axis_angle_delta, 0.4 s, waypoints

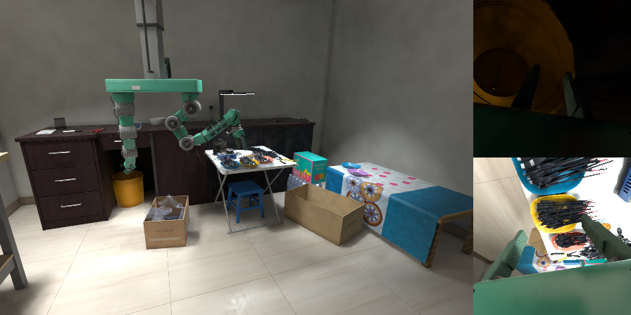R 33 -581 713, 2 -26 -97, 89 44 -10, 104. L 493 518 347, 73 40 -55, 68 -50 54, 42. Base. Camera -1619 -592 1116, 96 3 -28, 3 -100 0

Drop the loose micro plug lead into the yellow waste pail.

left position: -13.7 -5.3 0.8; rotation: -0.89 0.08 0.45 16.3
base: 0.0 0.0 0.0
